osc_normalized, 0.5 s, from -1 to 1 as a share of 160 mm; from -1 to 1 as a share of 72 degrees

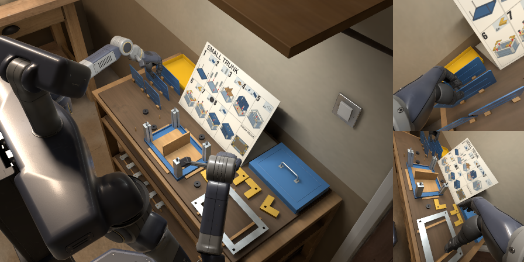R 422 -147 217, 0 0 -100, 77 64 0, 96, tips 15 -12 123, 21 106 124, 4 106 125, -13 107 122, -28 104 102. L 577 497 103, 5 0 -100, -100 1 -5, 0, tips 15 -40 125, 23 -54 125, 7 -53 126, -10 -40 65, -21 -39 59. Base. Camera -33 -646 1222, 38 53 -76, 81 -59 0

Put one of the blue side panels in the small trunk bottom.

[0.000, 0.000, 0.000, 0.000, 0.000, 0.000, -1.00, 0.000, 0.000, 0.000, 0.000, 0.000, 0.000, 0.000, 0.000, 0.000, 0.000, 0.000, 0.000, 0.000, 0.000, 0.000, -0.001, 0.003, 0.040, 0.000, 0.000, 0.000, 1.00, 0.000, -0.015, -0.008, -0.002, 0.009, -0.004, -0.001, 0.016, -0.010, 0.001, 0.000, -0.026, 0.005, -0.007, -0.016, 0.000, 0.000, 0.000]
